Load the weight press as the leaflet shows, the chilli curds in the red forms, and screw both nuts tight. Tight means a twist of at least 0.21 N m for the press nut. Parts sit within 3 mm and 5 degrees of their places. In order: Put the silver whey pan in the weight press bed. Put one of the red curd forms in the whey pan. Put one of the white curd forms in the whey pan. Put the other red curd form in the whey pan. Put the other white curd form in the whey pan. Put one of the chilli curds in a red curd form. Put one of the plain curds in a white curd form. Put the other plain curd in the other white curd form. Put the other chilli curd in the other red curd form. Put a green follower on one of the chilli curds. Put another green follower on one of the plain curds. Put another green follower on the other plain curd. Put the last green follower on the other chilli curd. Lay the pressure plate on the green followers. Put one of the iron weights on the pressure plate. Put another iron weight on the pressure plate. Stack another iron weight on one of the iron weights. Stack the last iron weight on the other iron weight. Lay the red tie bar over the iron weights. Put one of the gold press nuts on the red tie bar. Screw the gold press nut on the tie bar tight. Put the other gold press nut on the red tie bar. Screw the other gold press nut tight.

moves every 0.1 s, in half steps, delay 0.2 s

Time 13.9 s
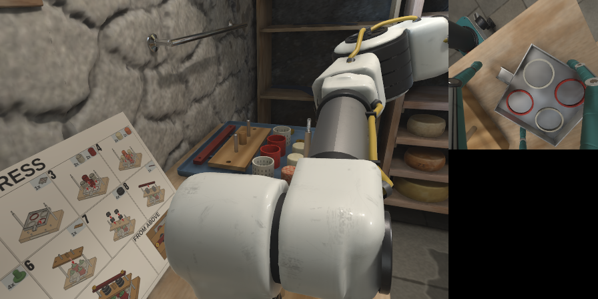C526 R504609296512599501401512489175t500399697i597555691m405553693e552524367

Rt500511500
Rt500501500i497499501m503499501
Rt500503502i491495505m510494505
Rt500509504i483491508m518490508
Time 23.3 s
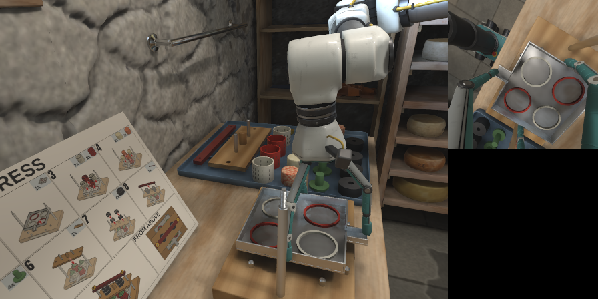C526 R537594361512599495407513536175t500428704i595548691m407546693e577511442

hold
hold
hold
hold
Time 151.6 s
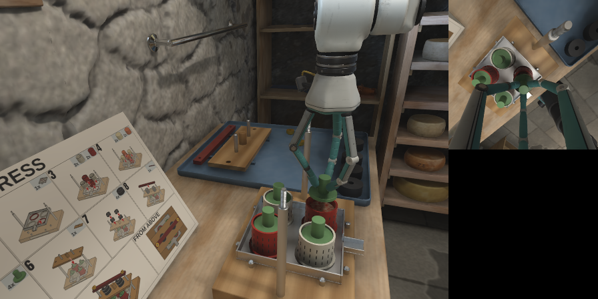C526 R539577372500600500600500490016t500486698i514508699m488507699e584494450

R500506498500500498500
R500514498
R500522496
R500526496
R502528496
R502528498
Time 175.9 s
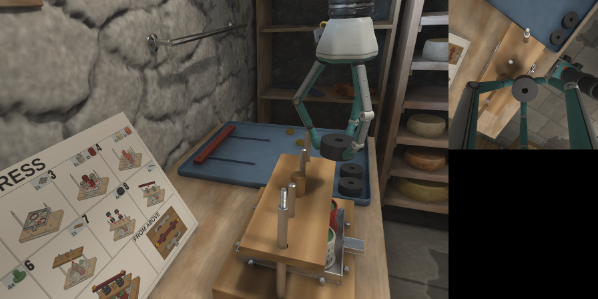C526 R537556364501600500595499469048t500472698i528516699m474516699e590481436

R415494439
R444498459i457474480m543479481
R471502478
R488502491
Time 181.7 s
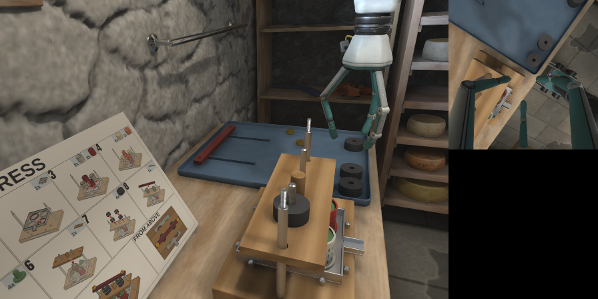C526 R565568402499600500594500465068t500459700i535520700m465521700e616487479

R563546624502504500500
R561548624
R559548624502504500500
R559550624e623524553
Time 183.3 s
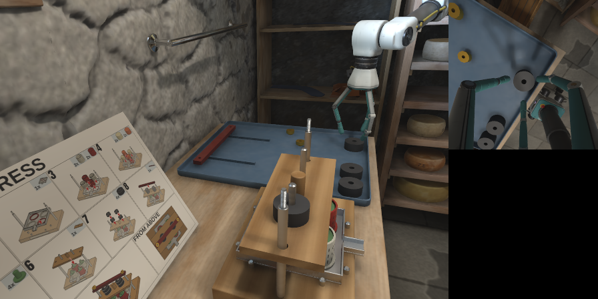C526 R597598473500600500592500460068t500459700i535520700m465521700e680500504

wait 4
R500498496
hold
hold
R500508496
R502518496e494498500
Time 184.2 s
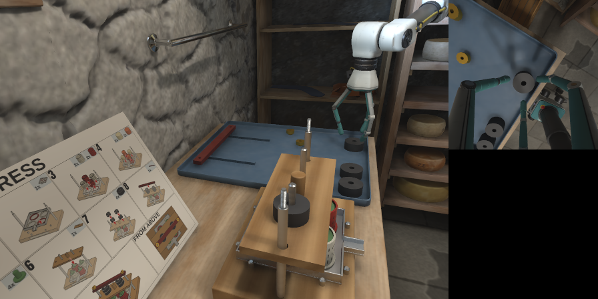C526 R597598473500600500592500460068t500459700i535520700m465521700e680500504

R502532496
R500540496500500500500
R500540496
R502534496t500503500i498498500m503498500
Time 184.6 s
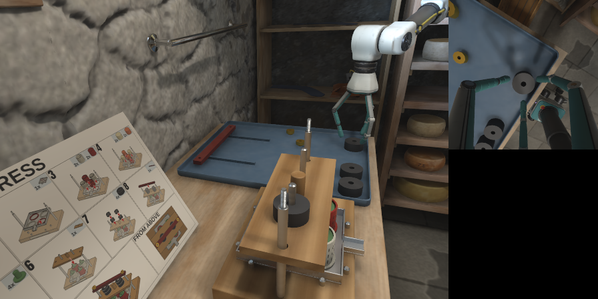C526 R597602473500600500592500460068t500459700i535520700m465521700e678500504

R502522498t500505500i496497500m505497500
R502512498t500505500
Rt500505500i495498500m505497500
Rt500505500i495498500m505497500
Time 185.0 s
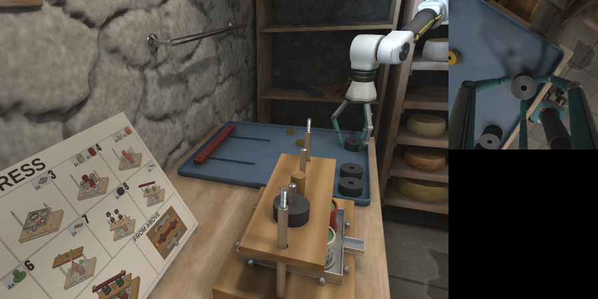C526 R597607473500600500592500460061t500463700i532518700m468519700e677502504

Rt500505500i499500500m505497500
Rt500501500m505497500
Rt500506499i492495498m507495498
Rt500519495i475485493m523486492
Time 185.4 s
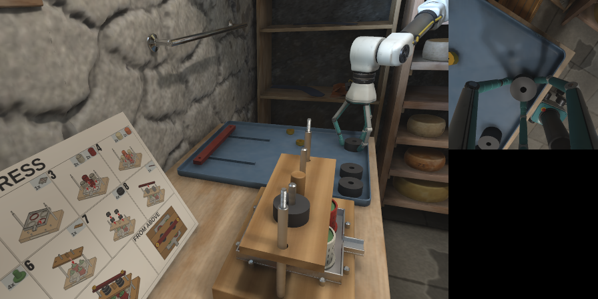C526 R597608472500600500592500460053t500467700i530518700m474516700e677502504

R500488498t500532490i460477485m538478484
R500472498t500536487i456475481m543475480
R495446486
R484418467500498500500t500533489m543473480
R471398440t500532490i456476481
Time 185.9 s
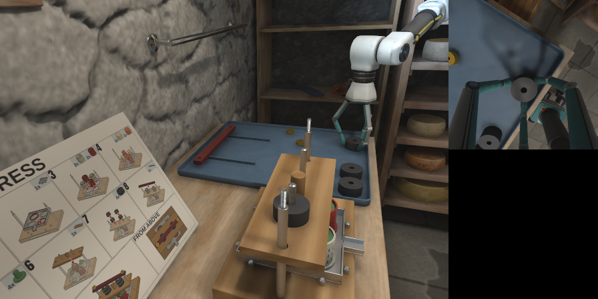C526 R597605472500600500592500460048t500471698i528516699m475517700e678501504

R461392418500496500500m542473480
R454398401500496500500
R450406391500494500500e413466489
R447412387
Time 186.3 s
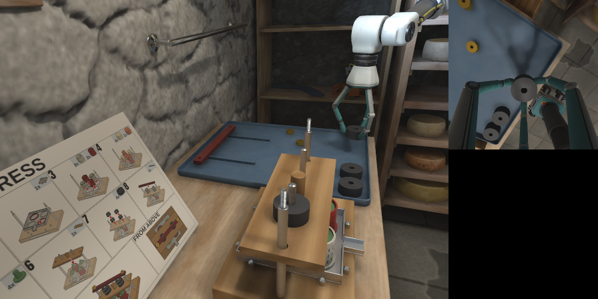C526 R592590462500600500592500462048t500471698i528516699m475516700e671498503

R445418383500494498500
R445420383500494500500
R443424380500494500500
R443426380500494500500
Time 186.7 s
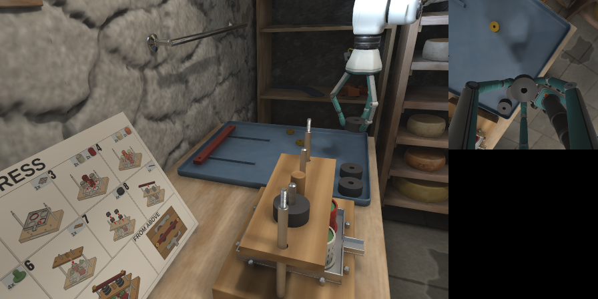C526 R583577444500600500593500464048t500471698i528516699m475516700e654492500

R443428378500494500500e389460447
R441428378500494500500t500531490i456477481e389458439
R439430378500494500500e394456434
R437434378500494500500e396460426
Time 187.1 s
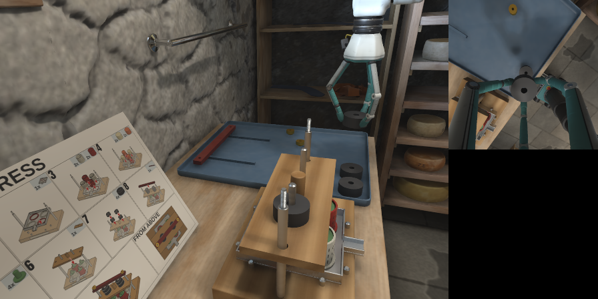C526 R573566425500600500595500468048t500471698i528517699m475516700e635486492

R433436380e401462420
R429438380500494502500e403468412
R423442381500494502500e409470409
R415452387e412476401
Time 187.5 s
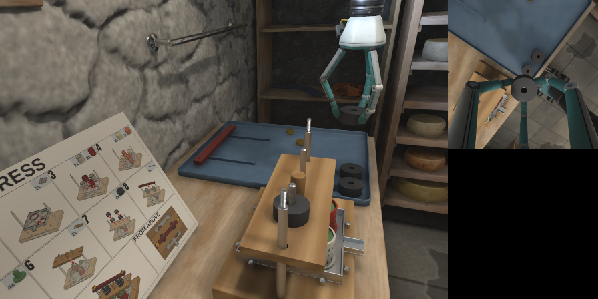C526 R562557406500600501596500470048t500471698i527517699m474516700e618480478

R404464394498494500500e416488397
R395482406e422496395
R388502421498496502500
R395516442500496502500
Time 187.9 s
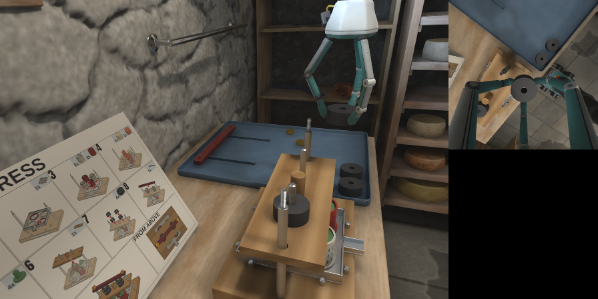C526 R548551389501600500596499474048t500471698i527517699m474516700e603477461

R414520459
R444518473
R471512486i455477481m543473479
R490510493
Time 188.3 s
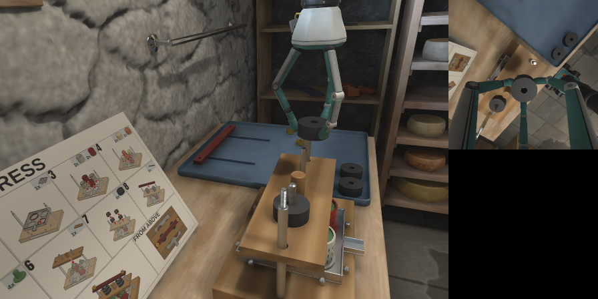C526 R533554381501600500597499475048t500471698i527517699m474516700e595480448

R498506498
R502504498
hold
hold
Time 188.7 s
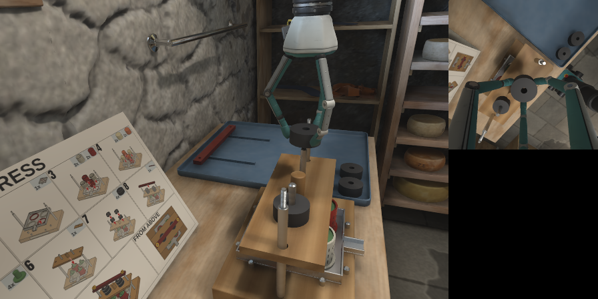C526 R531556381500600500597500475048t500471698i527517699m474516700e594481448

hold
R502498498m544474479
R500502500
R500514500
R500526498
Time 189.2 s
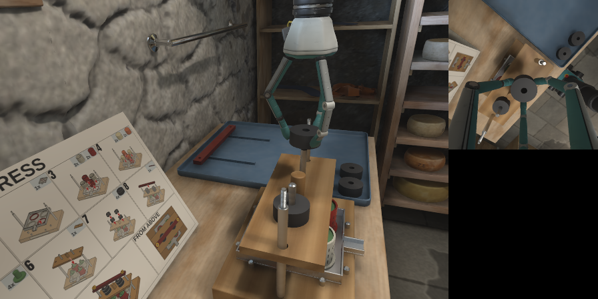C526 R531557381500600500597500475048t500471698i527517699m474516700e594481448

R502542498
R502554496
R504562496e496532500
R502564498e496534500
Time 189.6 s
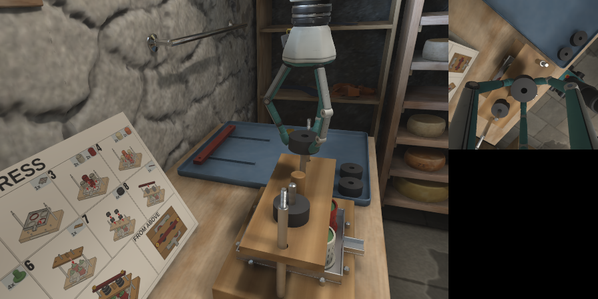C526 R531562381500600500597500475048t500471698i527517699m474516700e594485448

R502556498t500530491m545475479e496528498
R502544496e498526500
R500524496e498516498
R502512496e498510498
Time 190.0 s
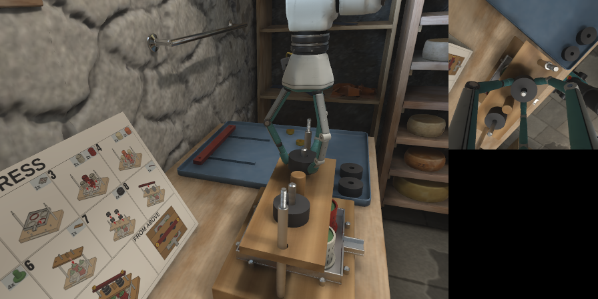C526 R531573381500600500597500475048t500471698i527517699m474516700e593490448

Re500506500
R502496498
hold
hold
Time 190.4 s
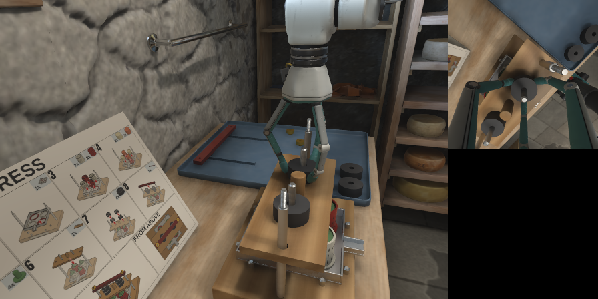C526 R531575381500600500597500475048t500471698i527517699m474516700e593491448

R502498498t500515496i476488493m524487492
R502496498t500499500i500500501m500500501
R502494498i501500500m499500500
R502490498t500499500i501501500m499501500
R502478498t500499499i501501499m499501499
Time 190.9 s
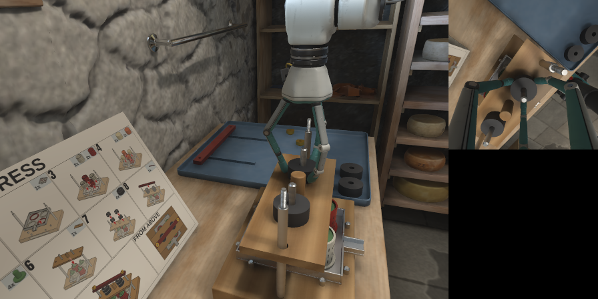C526 R531575381500600500597500475053t500468698i529518700m472517700e593491448

R504460498t500498500i502501500m499501500
R514432503t500493501i505503500m493504500
R527408510t500495501i503501500m496502500e515450521
R547394521t500495501i504501500m495502500e528436538
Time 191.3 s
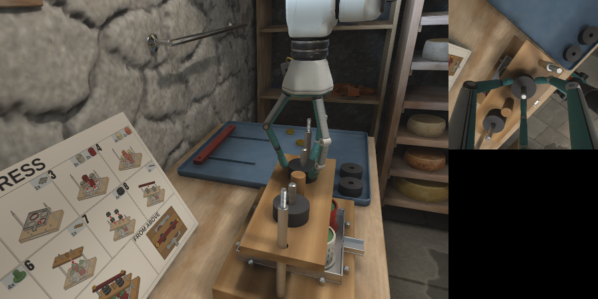C526 R531570381500600500597500475059t500465698i531519700m470519700e594489448

R566390534500502500500i502500500
R585402545
R595418556500502498500t500499500
R600458568500502498500
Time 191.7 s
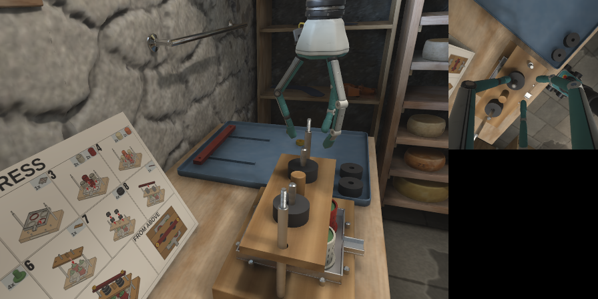C526 R540554386499600500597501475067t500461699i535520700m465521700e600479457

R598498578500504498500
R589542583e575522593
R579570583e573538586
R570590578502502498500e570544576
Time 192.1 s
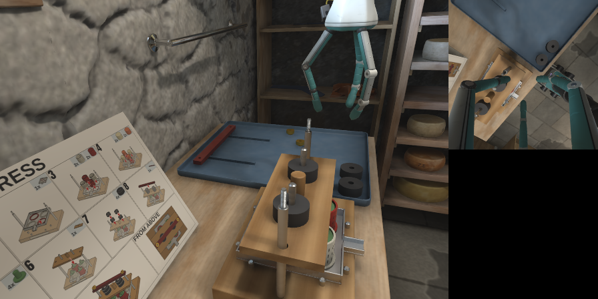C526 R555550398499600500596501473068t500460699i535520700m465521700e611477471

R562602576
R556608573502502498500
R552608571500502500500
R552610569500502500500
